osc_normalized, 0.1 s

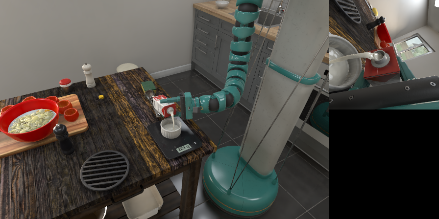R 635 -37 111, 90 -43 -9, -1 -22 98, 54. Camera 978 631 702, -36 -69 -62, -89 46 0

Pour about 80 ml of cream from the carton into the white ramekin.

[0.000, 0.005, 0.003, -0.022, 0.000, 0.000, 0.05]
